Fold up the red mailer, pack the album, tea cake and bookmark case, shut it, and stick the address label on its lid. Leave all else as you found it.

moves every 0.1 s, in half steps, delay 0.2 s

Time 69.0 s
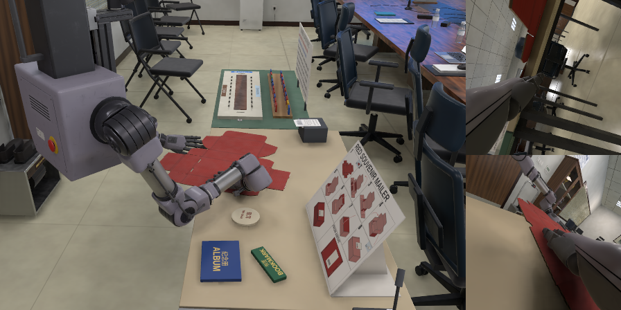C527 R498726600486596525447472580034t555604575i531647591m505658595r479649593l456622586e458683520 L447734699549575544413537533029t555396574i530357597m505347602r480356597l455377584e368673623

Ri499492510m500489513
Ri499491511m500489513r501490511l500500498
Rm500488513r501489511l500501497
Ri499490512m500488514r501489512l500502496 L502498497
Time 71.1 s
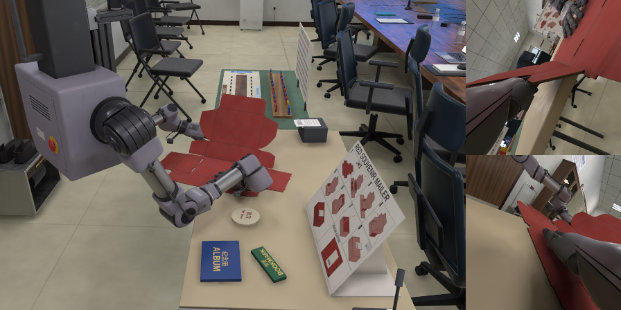C527 R498725600485595528447469579030t555604575i530643597m505654601r480644599l456623585e458683519 L475714683554581523419542541029t556396575i530357598m505346601r480355597l455377584e383673619

L502506420477518513500t499500500
L489514429485520512500
L483520439495520508500t504501499
L479526452499518504500t507502499
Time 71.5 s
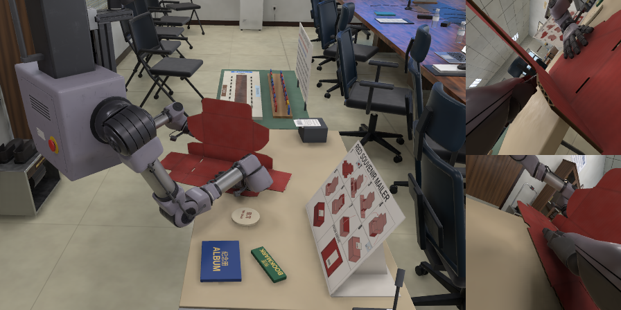C527 R498725600485595528447469579030t555604575i530643597m505654601r480643599l456623585e458683519 L478712667548588505420541542028t551395575i530357597m505346602r480355597l455377584e387675614

Rm500482516 L480526465499514504500t510503499
L485524476501510503500t511503500
Rr501492508 L487522480501508503500t514504500
L489520483t517505500
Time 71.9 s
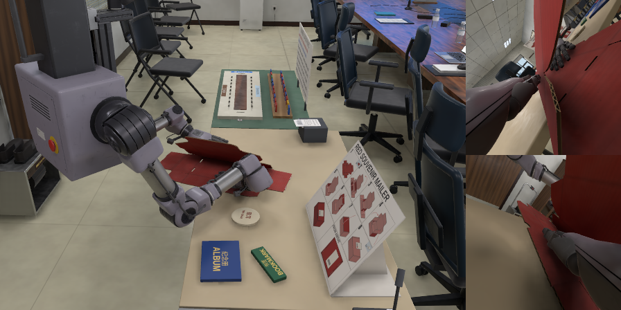C527 R498725600485595528447469579030t555604575i530643597m505654601r480643599l456623585e458683519 L475716658544590497423539550026t545393574i530357597m505346602r480355597l455377584e386677612

L490518486t518505500
Rr501493508 Lt522507500i500501501
L490516489t524508500
Rm500482517r501494507 Lt527510500
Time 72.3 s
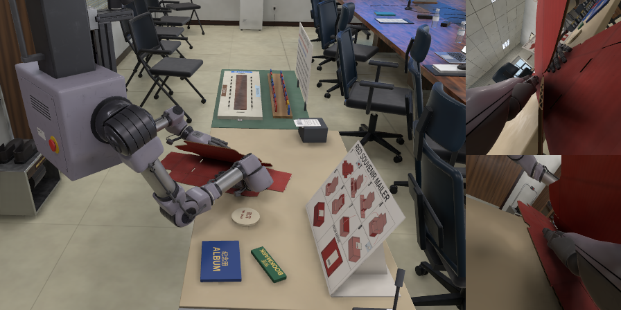C527 R498725600485595528447469578030t555604575i530643597m505654601r480643599l456623585e458683519 L474717657543590494424540552025t542392574i530357597m505346602r480355597l455377584e386677612

Lt528511500i500499500
Rr501492508 L496506495506500499500t530512499
L501496506506494499500t530512499
Rm500483516 L508486520505490496500t528512499
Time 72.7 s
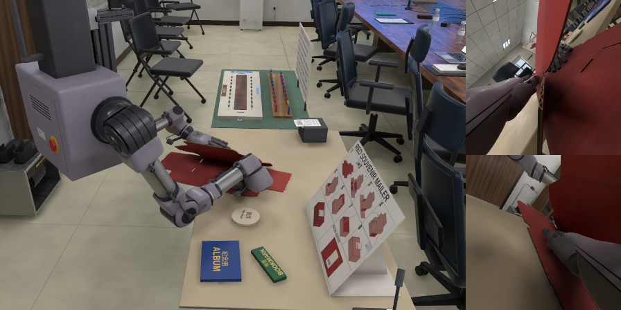C527 R498725600485595528446469578030t555604575i530643597m505654601r480644599l456623585e458683519 L475717657543590494424540551026t544393574i530357597m505346602r480355597l455377584e386676612

Rr501493507 L514482530506486494500t525512498i500499499
Ri498488511m500482517r501493506 L513486542510484492500t519510498i500499498
L509492549515482491500t513508498
Rm500481517r501494505 L501498553517484489500t506504499
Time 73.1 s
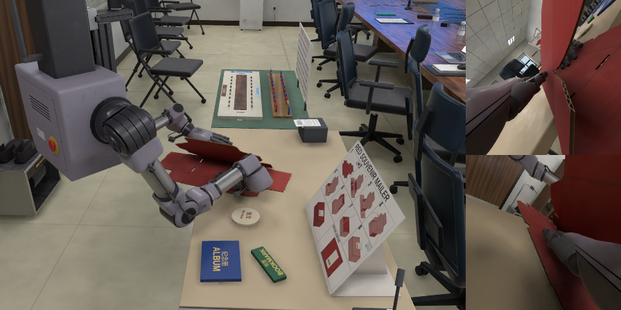C527 R498725600485595528447469579030t555604575i530643597m505654601r480644599l456623585e458683519 L477713662545589498421541545035t567401574i530356597m505346602r480355597l455377584e387675613

Rr501494506 L493502551517488489500t502501499i500499498
Ri498488512 L474508550517492489500t498499500
Rm500481516 L453510550515494491500t495497501
Rm500482516 L429512547513496494500t493496501i500498497
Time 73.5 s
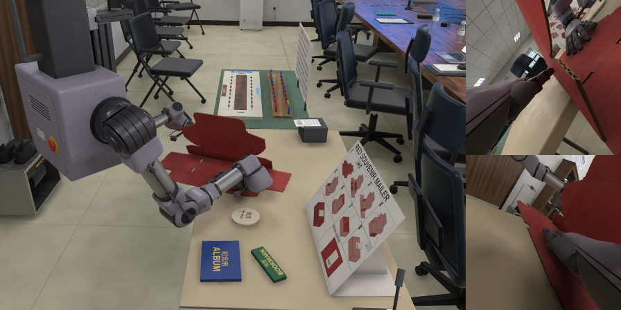C527 R498725600485595527447469579030t555604575i530643597m505654601r480644598l456623585e458683519 L478712673550586511419543540039t577407572i530358599m505346602r480355597l455377584e386674616

Rm500481517 L419508540509498497500t490494501
Rm500481517 L413510527500498500500t490495501
Rr501494507 L415512516491498503500t489495501
Rm500480517 L430518497478500507500t490496501
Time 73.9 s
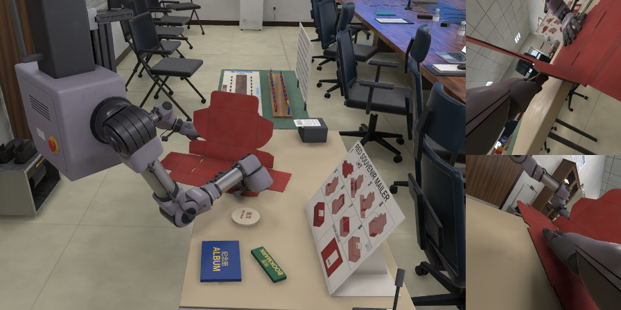C527 R498725600485595527447469579030t555604575i530644596m505654601r480644598l456623585e458683519 L466714684554582521420542542034t569402573i530359600m505346602r480355597l455377584e375674621

L445522481469500511500
Rm500480518 L455524470464500515500
Rm500480518r501494506 L457526467463500516500
L456526469463500516500
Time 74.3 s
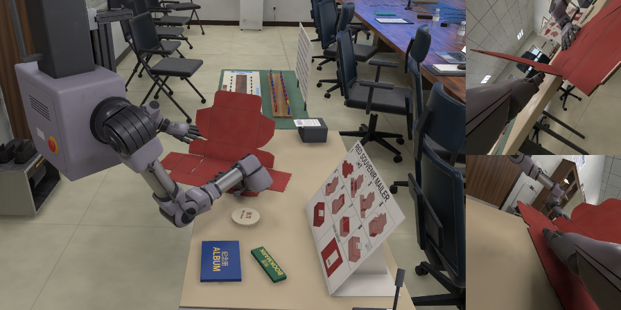C527 R498725600485595527447469579030t555604575i530643597m505654601r480644598l456623585e459683519 L451717685550586510417544535028t556396575i530359600m505346602r480355597l456377584e365673624

Ri498487513 L459526468464502515500
Rm500479518r501495506 L462518463467504514500
L467508455470504514500
Ri498488512 L477496447475506510500
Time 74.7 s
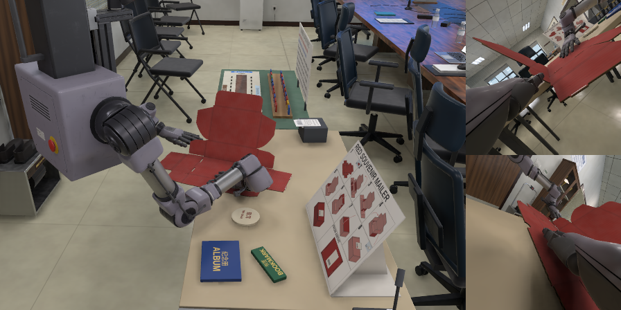C527 R498725600485595527447469579030t555604575i530644597m505654601r480644598l456623585e458683519 L442722678540591487413542524028t555396575i530359600m505346602r480355597l455377584e362672625

Rm500479519r501495505 L488486442481508507500i500498497
Ri498488511r501494506 L493482441488508504500i500497496
Rr501495505 L496482437492506502500
Rm500478519 L498486437
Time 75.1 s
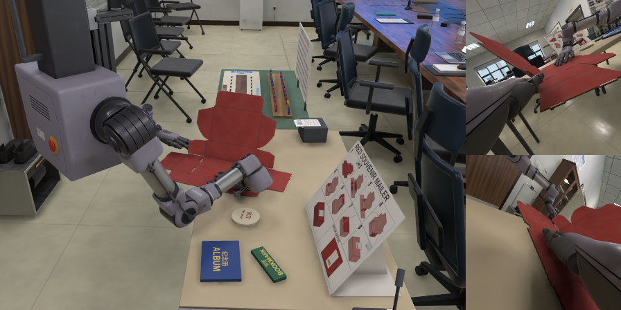C527 R498725600485595527447469579030t555604575i530644597m505654601r480644598l456623585e459683519 L437721668532590469410539520028t555396575i530360601m505346602r480355597l456377584e358674623

Ri498487512 L503486437496502499500i501496494
L513490439496498499500
L524496442497494501500i500497496m500501500
L530500443500494500500
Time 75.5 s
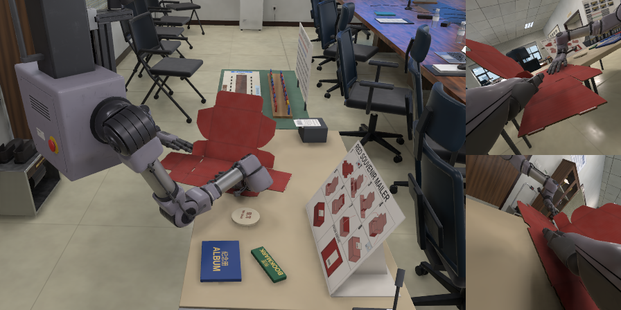C527 R498725600485595527447469579030t555604575i530643597m505654601r480644598l456623585e459683519 L436717656530589465410539521028t555396575i530359600m505347602r480355597l456377584e351678617

Rm500478519 L532500444500494500500m500499499
Rr501496504 L537502450500492500500m500499499
L545504458500490500500i500498497m500499499
Rm500477519 L550504461500490500500
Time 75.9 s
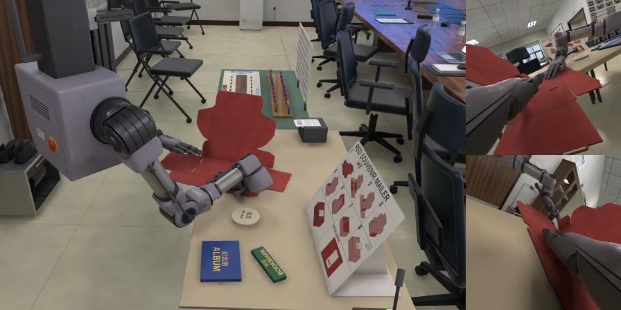C527 R498725600485595527447469579030t555604575i530643597m505654601r480644598l456623585e459683519 L442716644532588466409539517028t555396575i530359600m505347602r480355597l456377584e351683608

Ri498488512 L552504465500490500500
L549508472500490500500
L545510482500490500500
L539512492500490500500
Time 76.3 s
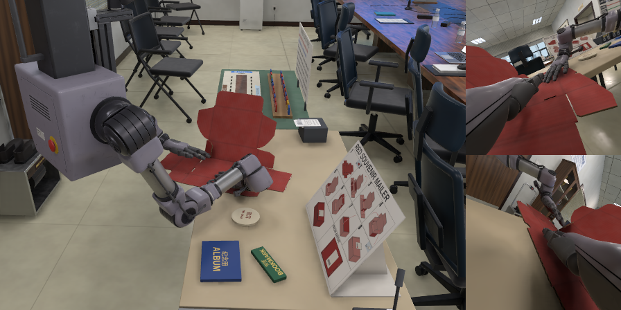C527 R498725600485595527447469579030t555604575i530643597m505654601r480644598l456623585e459683519 L452717637534588468408539510028t555396575i530359600m505346602r480355597l456377584e359687598

Ri498488511r501497504 L533514498500492500500l500501500
L522512500500494500500
hold
R496520488m500476519 L481494492500506500500
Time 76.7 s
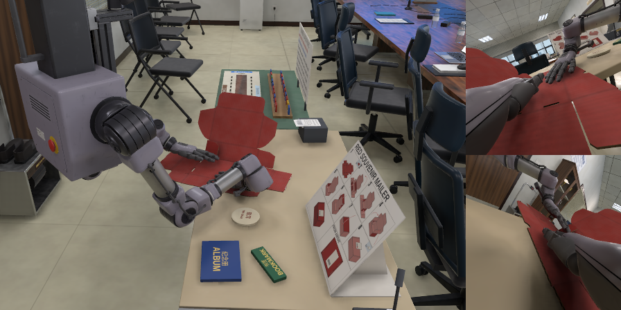C527 R498725600485595527447469579030t555604575i530643597m505654601r480644598l456623585e459683519 L461719636537588470408539503028t555396575i530359601m505346601r480355597l456377585e368688593

R493506496r500497503 L453482488500514500500l500499498
R490494501m500477519 L429484499503516499500l500498497
R489486502i499490509m500477517r500498502 L418494516506512499500
R491470503481504497500i499493506r500502498 L412500528506510499500
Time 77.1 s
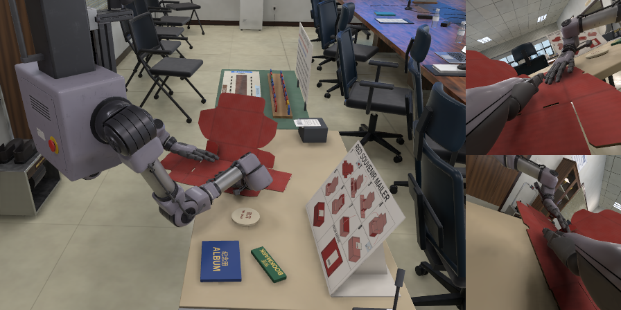C527 R498724600485595526447470580027t555604575i530640600m505651604r480643600l456623585e458683520 L458717635536588470408539507028t555396575i530359601m505346601r480355597l456380588e365688594

R495454504477506502500i499495504m500482512r500503497 L409502533506510499500
R498452506473510509500i501506495m500488508r500503497 L411502526507510497500
R502458511471514512500i501510492m500496503 L411502516509508497500
R498470518470516514500i501510491m500514491 L408504490509502497500
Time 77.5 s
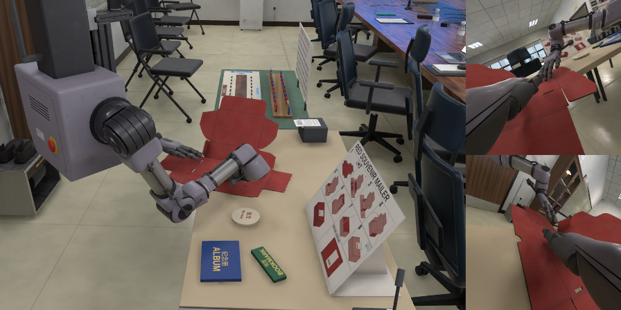C527 R496717601485597518450477583014t555604575i529631608m505634618r480643599l456623585e456682524 L441717640534589471410540516028t555396575i530359601m505346601r480355597l456380588e347684603

R495476518470518514500i501506494m500518488 L407506460513498494500
R495478516470518516500m500515489 L407508437514494493500
R498478513470518516500m500510491 L408508428513494492500
R499478516473516516500m500507492 L420512426511494490500
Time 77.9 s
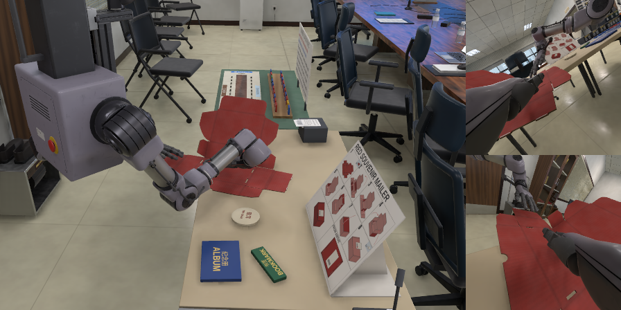C527 R496710604477597500461491592023t555604575i530642599m505641613r480645598l456623584e457676533 L422717639536590478411541522028t555396575i530359601m505346601r480355597l456380588e322674606

R497476519474516514500m500505494 L432518422509496489500
R496476517473516516500 L453528412504496486500
R498478513471516515500 L477534408498498484500
R501478513471516515500 L493526433498500489500
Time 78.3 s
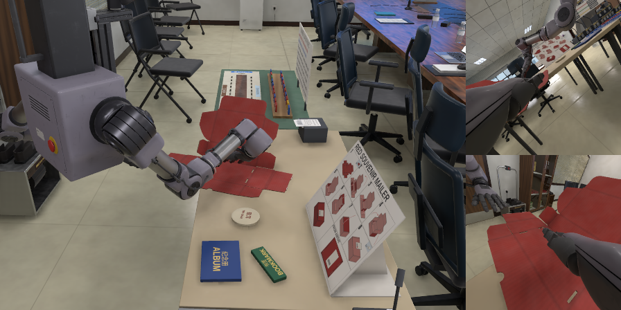C527 R494705606464592484473506596029t555604575i530644597m505652603r480645598l456623584e461671540 L405719624543589488413545522028t555396575i530359601m505346601r480355597l456380588e298655603

R500478514473518516500 L501512469
R497480519473518516500
R497480519474516514500
R498486511482510510500
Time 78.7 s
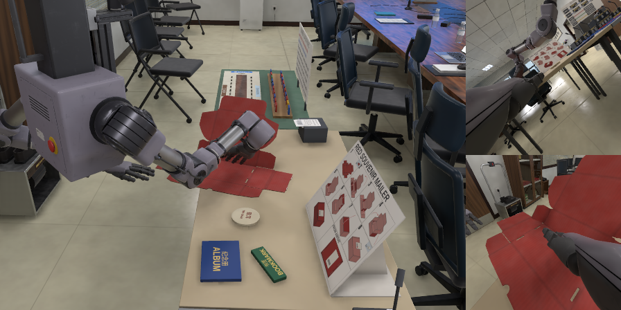C527 R494700608451582471483524596030t555604575i530643597m505653602r480645598l456623584e465664546 L402724610550586488417551521028t555396575i530359601m505346601r480355597l456380588e294656593

hold
hold
hold
hold
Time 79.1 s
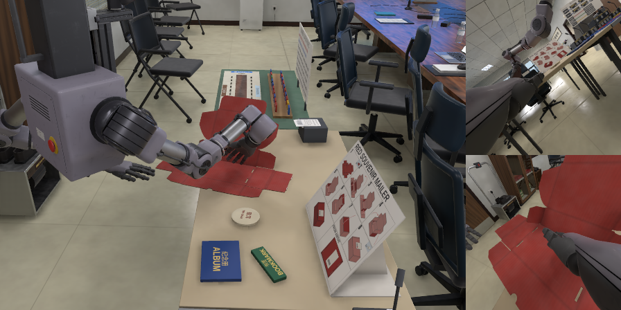C527 R493697611443574465488535593030t555604575i530643597m505653602r480645598l456623584e468659549 L402724610550586488417551521028t555396575i530359601m505346601r480355597l456380588e294656593

hold
L501500503
hold
L501500503
hold
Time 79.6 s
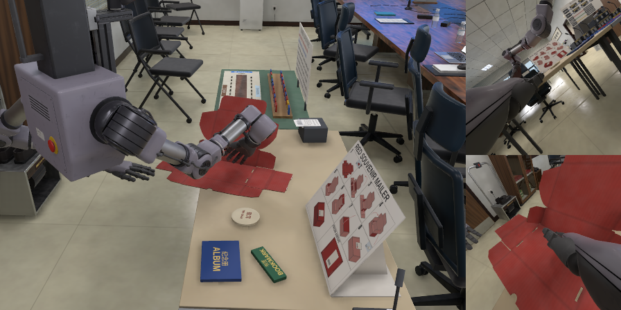C527 R493697611443574465488535593030t555604575i530643597m505653602r480645598l456623584e468659549 L402724611550586488417551521028t555396575i530359601m505346601r480355597l456380588e295656593

hold
R501522491500504500500 L509536497497502491500
R499544483 L522568493494504480500
R496548476500504500500 L538574482494504477500
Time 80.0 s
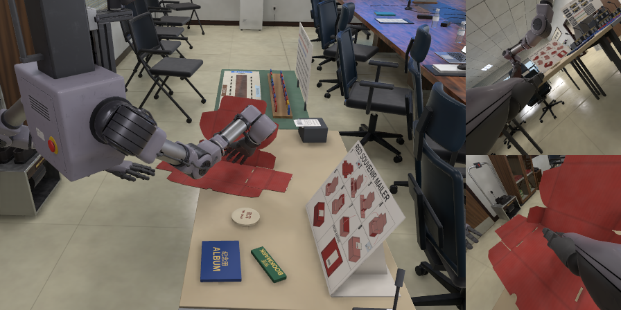C527 R493697611443574465489535593030t555604575i530643597m505653602r480645598l456623584e468659549 L402725611550586487417551521028t555396575i530359601m505346601r480355597l456380588e295656594

R493538481 L550560478495502482500
R489536483r500501499 L566536476497500491500
R489542481 L581514472
R491538485 L586502468
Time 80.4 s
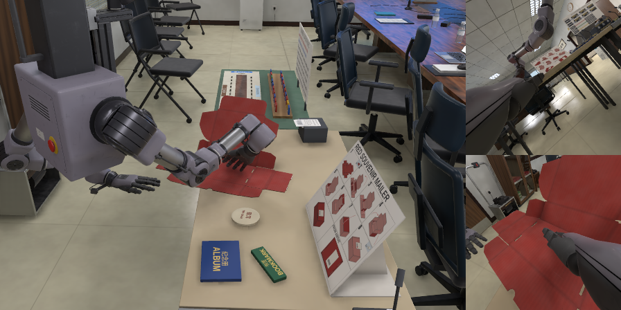C527 R492704608443576469491531595030t555604575i530643597m505653602r480646596l456623584e466664545 L411738607562577483426564520028t555396575i530359601m505346601r480355597l456380588e308673583

Rr500497504l500499501 L586498470
R494526491r500496505 L589498470
Rr501495505 L585494472
Rr501495506l500499501 L568484477
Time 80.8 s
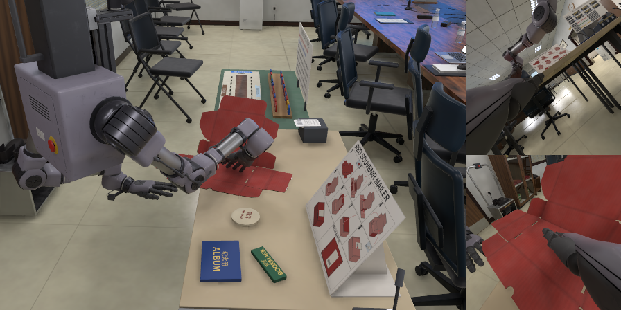C527 R492706607445579474491526596030t555604575i530643597m505653602r479649592l455624584e463668542 L430739601562577483426564520028t555396575i530359601m505346601r480355597l456380588e325684570

Rr501494507l500498502 L548470481
Rr501494507l500499501 L523460487499500502500
Rl500498501 L508454488494500506500
Rr501493507l500499500 L506450487488502511500
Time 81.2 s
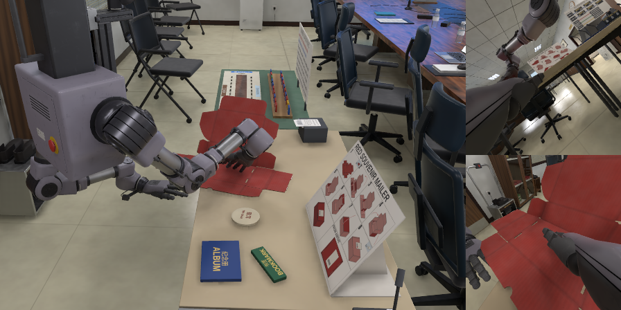C527 R492706607446580474491525596030t555604575i530643597m505653602r479649592l456622585e463668542 L443735596562577483426564520028t555396575i530359601m505346601r480355598l456380588e340688560

Rr501492509l500499499 L509448482483502515500
Rl500500498 L512442489481506518500
Rr501491511l500501498 L511436502480510523500
Rl500501497 L513434523484512521500r500499498l499498497
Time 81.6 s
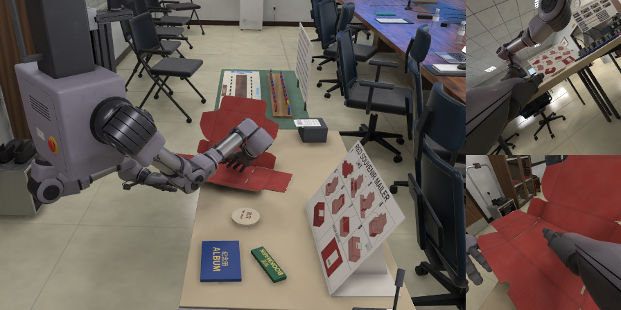C527 R492706607446580474492525596030t555604575i530643597m505653602r479648592l456622585e463668542 L445725593555580475421559515028t555396575i530359601m505346601r480357600l456380588e344688555

Rr501490512l500501497 L520440539490512519500l499497496
Rr501489513l500502496 L523456553498510518500r500501500
Rl500502496 L524474561503508517500r500500501l499496495
Rr502487515l499502495 L520490564505506515500l499496494
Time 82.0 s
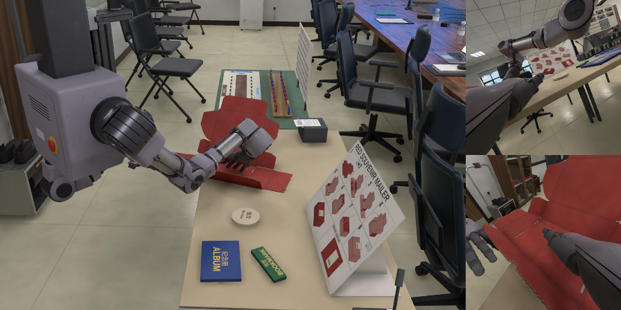C527 R492707607446580474492526596030t555604575i530643597m505653602r479650590l455623584e463668542 L447714598540584463414548515028t555396575i530359601m505346601r480355597l457381590e352690561

Rr502486516l499502495 L519502558504504512500l499495493
Rr502485517l499503494 L516512549504502512500l499495493
Rr502484518l499503494 L513516539503502509500r500499499l499495492
Rr502483519l499503494 L507514526503502507500l499495492
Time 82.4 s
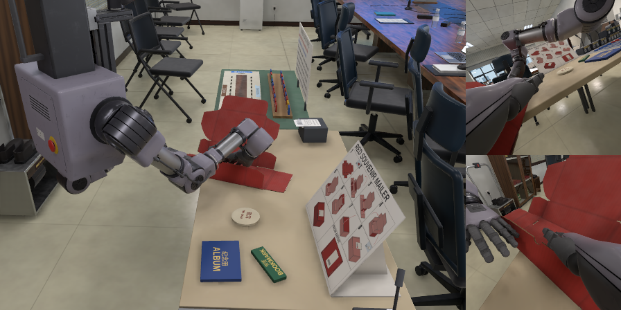C527 R492707607445580474492526596030t555604575i530643597m505653602r479650590l455624582e463668542 L451712610531588464410539521028t555396575i530359601m505346601r480355598l456381589e360691575

Rl499503493 L503512517501500506500r500499498l499495492
Rr502482520l499503493 Ll499495491
Rr502480521l499503493 L501506506l499495491
Rr502478523l499502494 Lr500499498l499495491
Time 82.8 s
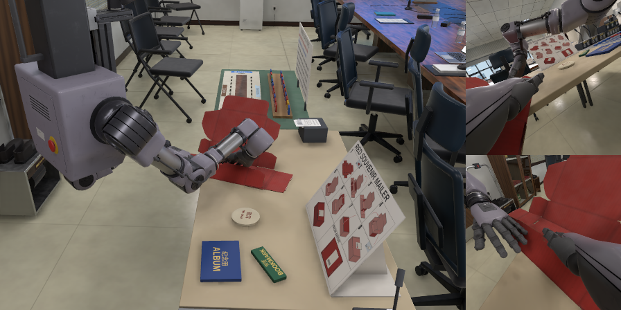C527 R492707607445579474492526596030t555604575i530643597m505653602r479651590l455626579e463668542 L452715614527590466409536523028t555396575i530359601m505346601r480355598l456377585e364691580

Rr503477523l500501496 Ll499496491
Rr503476523l501498504 L500502500l499496492
Rr503475523l501497505 L496496492497498501500l499496492
R489524483477500509500r503475523l501497504 L490490482497498498500r500497497l499497493
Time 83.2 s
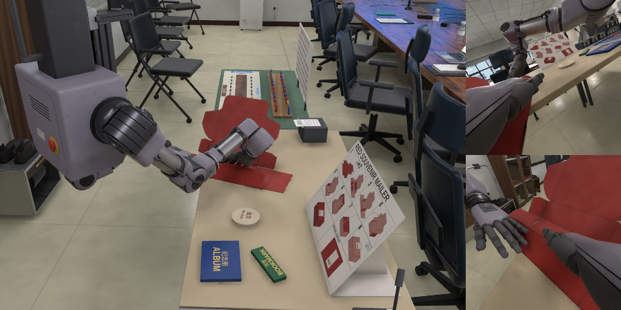C527 R492707608445579474492526596030t555604575i530643597m505653602r479650591l454628578e463668543 L453715615527590466409535523028t555396575i530359601m505346601r480358601l455374580e364691580

Rr503474523 L484488463494496494500l499498494
Rr503473523l500498502 L479488448493496488500r500497496l500498495
Rr503472523l500498503 L478494442493496488500r500498497l500499496
L477502444493496488500r500500499l500499496
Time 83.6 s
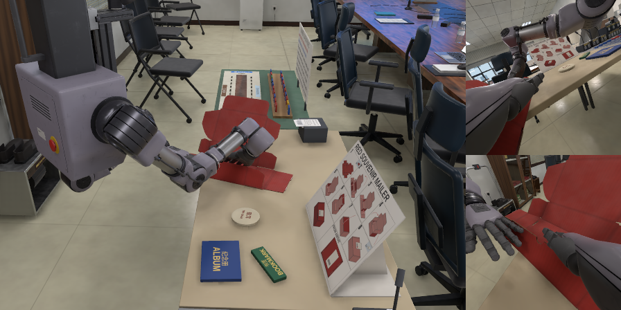C527 R492706608445579474492525596030t555604575i530643597m505653602r480648594l455624583e463667543 L452712610530589465410539521028t555396575i530359601m505346601r480355598l454372577e362691577

Rr503471524 L479512445495494489500r500501501l500499497
R487528480r503471523l500499500 L473520446495496489500l500499497
Rr503471523 L463524459496496492500l500501500
Rl500500499 L444526475497496493500l501503504
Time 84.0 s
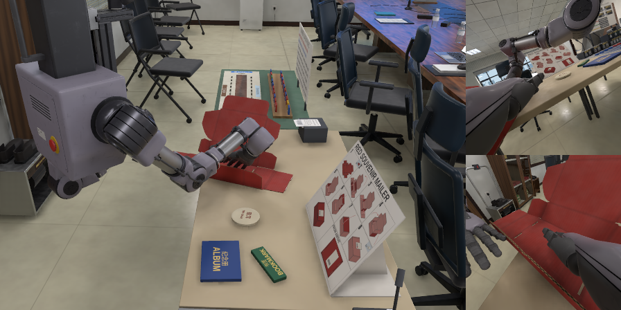C527 R492706608445580475492525596030t555604575i530643597m505653602r480647595l456623585e463667543 L448712600539585464413547517028t555396575i530359600m505346601r480355597l454372577e355691566

Rl500500501 L426524497502496494500l501503504
Rl500500501 L414522511504496493500
L414520522512498493500l500499499
Rr503471523 L425518527518500495500l500499499
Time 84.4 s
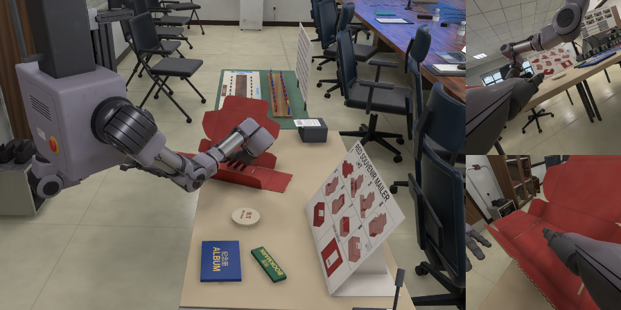C527 R493706608445580475492525597030t555604575i530643597m505653602r480647595l456623585e463667543 L437717597545582465416552514028t555396575i530359600m505346601r480355598l456377585e340688563

L449514531527500496500l500499498
Rl500501499 L474510533533502498500
L489508531537504498500
R487528477l500501498 L494508532539504499500l500499498
